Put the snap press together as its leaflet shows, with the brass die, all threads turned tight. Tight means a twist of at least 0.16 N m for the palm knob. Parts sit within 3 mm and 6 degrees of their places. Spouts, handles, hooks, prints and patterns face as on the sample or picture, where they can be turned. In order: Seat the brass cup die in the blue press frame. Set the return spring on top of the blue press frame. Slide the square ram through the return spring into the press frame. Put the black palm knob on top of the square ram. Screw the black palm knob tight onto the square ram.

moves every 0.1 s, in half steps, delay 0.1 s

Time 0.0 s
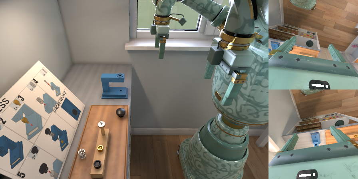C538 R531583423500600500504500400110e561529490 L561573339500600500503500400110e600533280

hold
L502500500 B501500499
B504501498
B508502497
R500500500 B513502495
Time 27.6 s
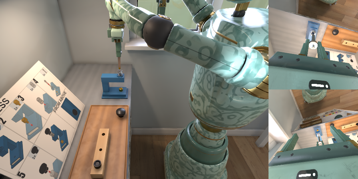C538 R530551427500600500493500400110e551511495 L485589429500600500499500400026e520541366

L502500500
L502512500500502500500
L502526500498502498500
L500536500
L500540500500500500500
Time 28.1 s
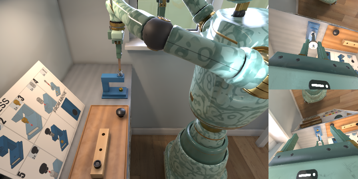C538 R530551427500600500493500400110e551511495 L485593429501600499498499400026e519544366

L502534498
L502526498
L502524498
L500526500
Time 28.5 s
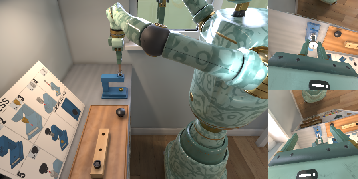C538 R530551427500600500493500400110e551511495 L485600429500600500498500400026e518548365

L500530500
L502536500
L502534498
L502528498
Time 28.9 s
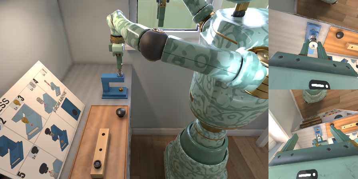C538 R530551427500600500493500400110e551511495 L485608429500600500498500400026e517552364

L502520500
L502516500500500500519
L502508500
hold
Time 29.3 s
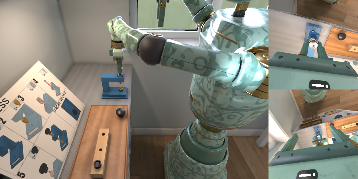C538 R530551427500600500493500400110e551511495 L485612429500600500498500400041e517554364

hold
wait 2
L508482499
L521464495
L541460479
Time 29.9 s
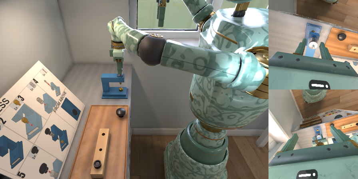C538 R530551427500600500493500400110e551511495 L486611429500600500498500400045e517553364

L558474460500500500520
L550506432
L533538412
L514556403500498498500e489532402
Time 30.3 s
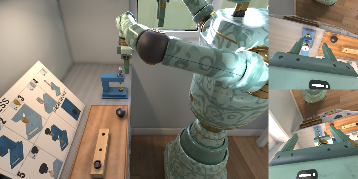C538 R530551427500600500493500400110e551511495 L496608418499600500498500400065e514548346

L503564404e495544406
L495568408e502546413
L486570411e507548424
L470570423e508550443
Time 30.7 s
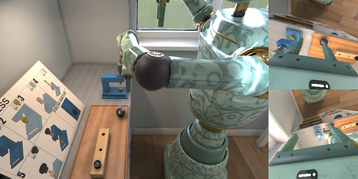C538 R530551427500600500493500400110e551511495 L496622398500600501499501400065e514558326

L458566440e507548465
L459552460498498500500e504538482
L471534476
L485514490
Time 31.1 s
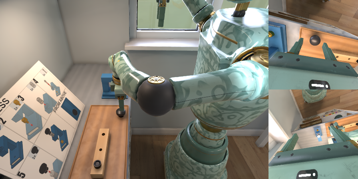C538 R529551427500600500493500400110e551511495 L488634387501600500500500400065e515567321

hold
hold
hold
hold
hold
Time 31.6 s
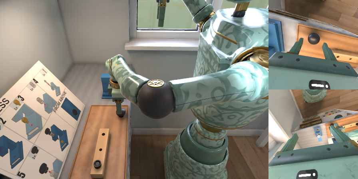C538 R530551427500600500493500400110e551511495 L487635386500600500500500400065e515567321

L502498502
hold
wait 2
L502514498
L503528496
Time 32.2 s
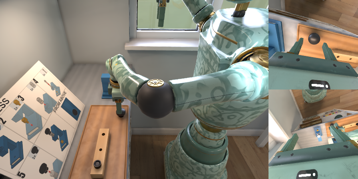C538 R530551427500600500493500400110e551511495 L487636386500600500500500400065e515567322

L503536496
L503534496
L502530498
L502526498
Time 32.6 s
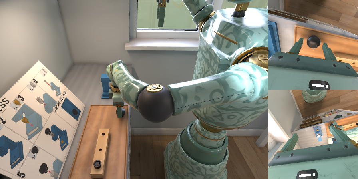C538 R530551427500600500493500400110e551511495 L487643386500600500500500400065e516572322

L502514500
hold
hold
L502500500500500500460
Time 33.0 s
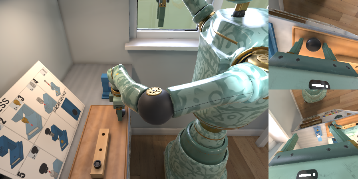C538 R530551427500600500493500400110e551511495 L487646386500600500500500400065e516573322

L500500500500500500460
L500500500500500500460
L502498500500500500490
L502498500500500500490
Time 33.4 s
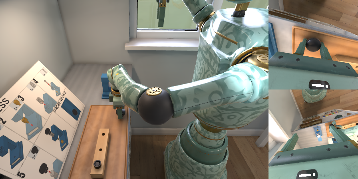C538 R530551427500600500493500400110e551511495 L487646386500600500500500400044e516573322

L500498498500500500490
hold
hold
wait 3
L501476508
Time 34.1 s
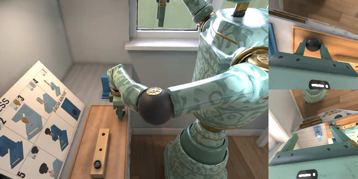C538 R530551427500600500493500400110e551511495 L487646386500600500500500400044e516573322

L499450518500498502500
L499428538500494502500
L498414556502490500500
L497408568500488500500
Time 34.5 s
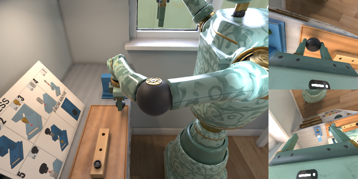C538 R530551427500600500493500400110e551511495 L487632393500600500504500400044e514565327

L496410570500488500500
L498410572500488500500
L498412572502488500500
L498414574502488500500
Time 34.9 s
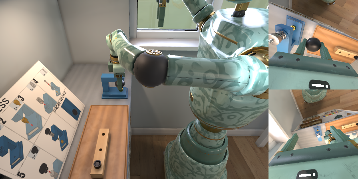C538 R530551427500600500493500400110e551511495 L486615406500600500512500401044e513555338

L497416576502488500500
L497428576500486500500
L498446574500486502500
L498484556500490502500
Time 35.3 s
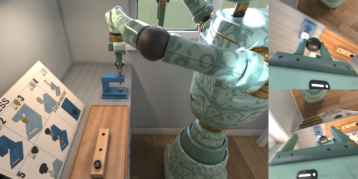C538 R530551427500600500493500400110e551511495 L485598425500600500523500403044e517544360

L499514534
L498520512502498500500
hold
hold
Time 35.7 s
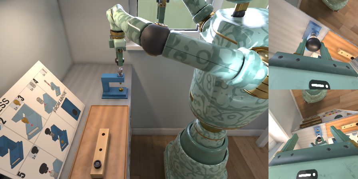C538 R529551427500600500493500400110e551511495 L485600429500600500525500403044e518546365

L502498500
hold
L502502500
L502506500
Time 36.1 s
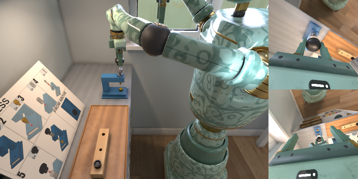C538 R530551427500600500493500400110e551511495 L485600429500600500525500403044e518546365

L502506500
L502506500
L500506498
L500508498
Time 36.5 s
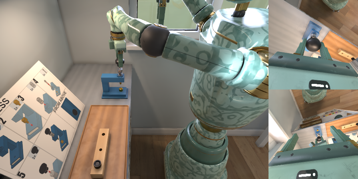C538 R530551427500600500493500400110e551511495 L485602429500600500525500403044e518547365

L500508500
L502508500
L502506500
L502508500
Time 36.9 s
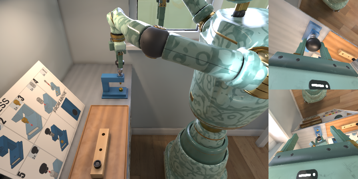C538 R530551427500600500493500400110e551511495 L485603429499600500525500403044e518548364

L500498500
hold
hold
hold
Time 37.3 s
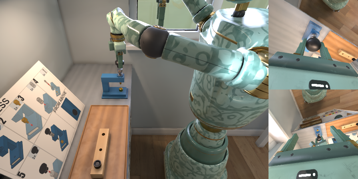C538 R529551427500600500493500400110e551511495 L485603429500600500525500403044e518548364

hold
hold
L502498500
L502494498
hold
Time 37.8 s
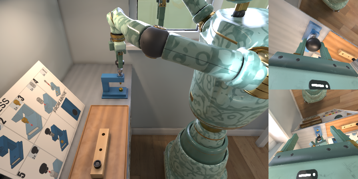C538 R530551427500600500493500400110e551511495 L485603429500600500525500403044e518548364

L500498500
L500504500
L502506500
L502506500
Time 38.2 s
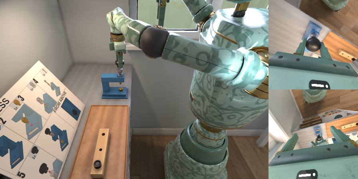C538 R530551427500600500493500400110e551511495 L485603429500600500525500403044e518548364

L502508500
L502510500
L500498500
hold
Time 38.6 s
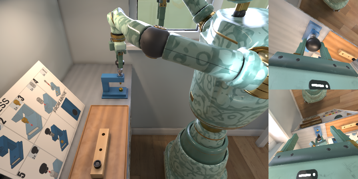C538 R530551427500600500493500400110e551511495 L485603429499600500525500403044e518548364

hold
hold
hold
L502500500
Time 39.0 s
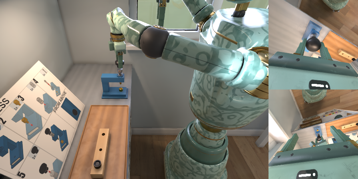C538 R530551427500600500493500400110e551511495 L485603429500600500525500403044e518548364

hold
L502502500
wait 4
L502504500
hold
L504502501
L502502498
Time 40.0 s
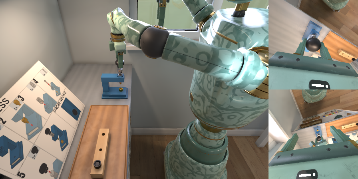C538 R530551427500600500493500400110e551511495 L485603429500600500525500403044e518548364

L500504498
L498504498
L498502500
hold
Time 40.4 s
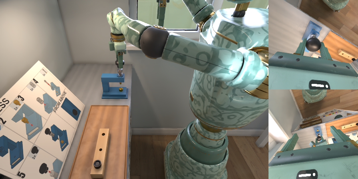C538 R530551427500600500493500400110e551511495 L485603429500600500525501403044e518548364

L498504502
L500502502
L502504502
L502502502
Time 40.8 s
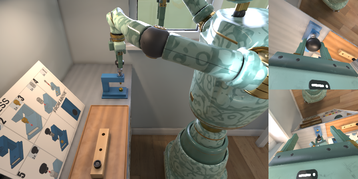C538 R530551427500600500493500400110e551511495 L485603429500600500525500403044e518548365

L504504503
L506502503
hold
L504504499
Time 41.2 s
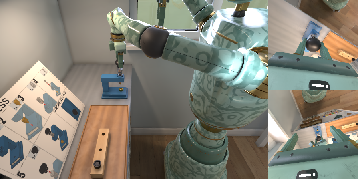C538 R530551427500600500493500400110e551511495 L485603430500600500525500403044e518548365

hold
L503502496
L501502496
hold
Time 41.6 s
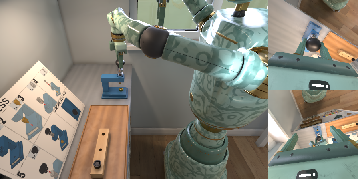C538 R530551427500600500493500400110e551511495 L485603429500600500525500403044e518548364

L500504498
L500504498
L499502496
L496502497
